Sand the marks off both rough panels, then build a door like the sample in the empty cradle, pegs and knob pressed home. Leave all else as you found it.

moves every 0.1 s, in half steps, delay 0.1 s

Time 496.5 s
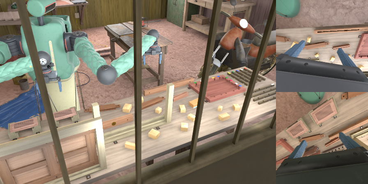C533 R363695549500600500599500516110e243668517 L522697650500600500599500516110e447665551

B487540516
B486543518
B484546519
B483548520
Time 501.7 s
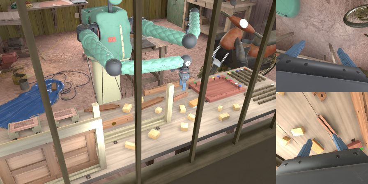C533 R578736622499600500487500599069e452677598 L625696804500600500586500550110e592665687

R568540466499464498500e572520552
R570540466499462498500e576520560
R565538469501466498500e577520564
R560534472501468498500e576520568
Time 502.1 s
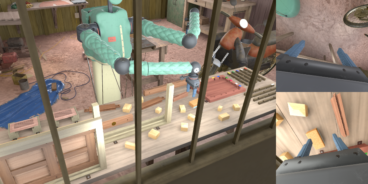C533 R594745615499600500461500592069e465679608 L625697804500600500586500550110e592665687

R544524478499476498500e566514559
R527514485498484499500
R510502493
R500498500499498498500 L496496501
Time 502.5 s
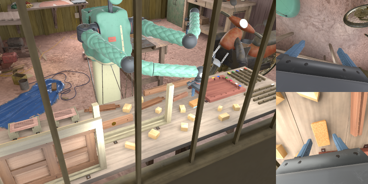C533 R603751610499600500447499585069e476681617 L625697804500600500586500550110e592665687

hold
hold
hold
hold
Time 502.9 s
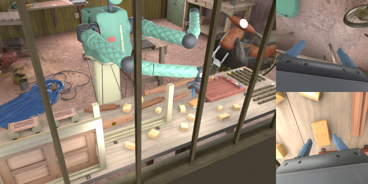C533 R603751610500600500446500584069e476681617 L625696804500600500586500550110e591665687

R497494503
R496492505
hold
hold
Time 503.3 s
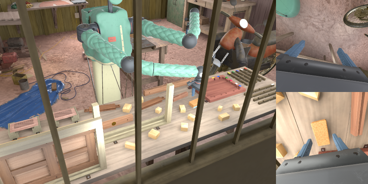C533 R603750611500600500446500584069e476681617 L625697804500600500586500550110e592665687

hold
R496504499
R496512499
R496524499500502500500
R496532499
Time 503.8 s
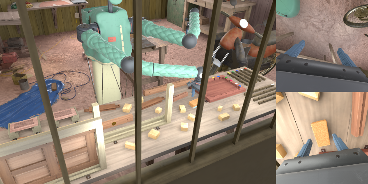C533 R603752610500600500446500584069e476682617 L625697804500600500586500550110e592665687

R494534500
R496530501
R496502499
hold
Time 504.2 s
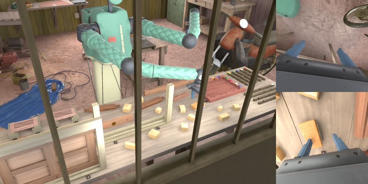C533 R603756610500600499447501585069e476684618 L625697804500600500586500550110e592665687

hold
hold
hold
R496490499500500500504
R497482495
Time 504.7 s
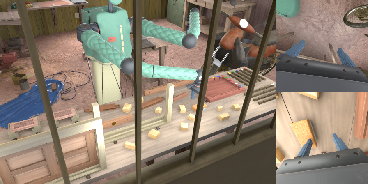C533 R603756610500600500447500585069e476684618 L625697804500600500586500550110e592665687

R499476481
R501474467500502500497
R505478456
R510484451
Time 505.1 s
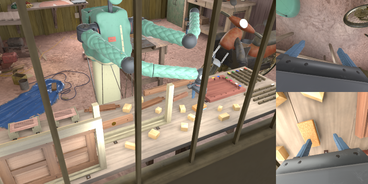C533 R603752606500600500448500585073e477682618 L625697804500600500586500550110e592665687

R510490457500502500500
R506494473
R501494488
L496496501
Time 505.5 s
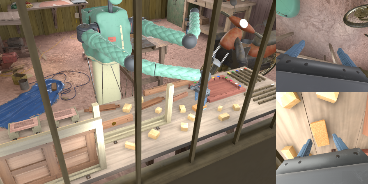C533 R606751597499600500449499586069e482681623 L625697804500600500586500550110e592665687

hold
hold
hold
hold
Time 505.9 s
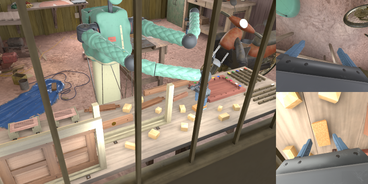C533 R606751596500600500449500586069e482681623 L625697804500600500586500550110e591665687

R495496503
R494496500
R494496500
hold
hold
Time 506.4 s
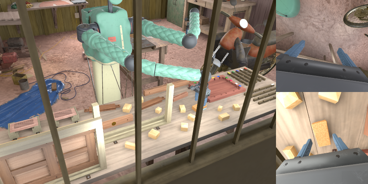C533 R606751596500600500449500586069e482681623 L625697804500600500586500550110e591665687

hold
R495504503
R495512503
R496522501501498498500
R498528501
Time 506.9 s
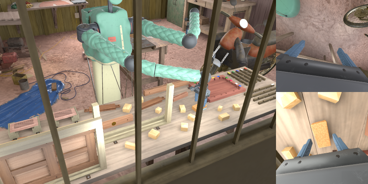C533 R606753596500600500448500586069e482682623 L625697804500600500586500550110e591665687

R495532503
R495530503
R496520501
R495512503
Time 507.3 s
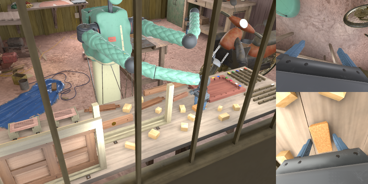C533 R606760596500600500448500585069e482686625 L625697804500600500586500550110e591665687

hold
hold
R496496501500500500460
R495496503500500500460
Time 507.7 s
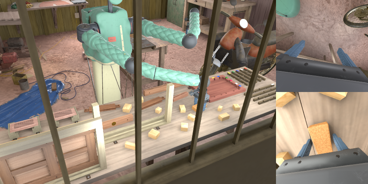C533 R606762596500600500448500585069e483687625 L625697804500600500586500550110e591665687

R495496503500500500460
R496496501500500500460
R495496503500500500490
R495496503498500499490
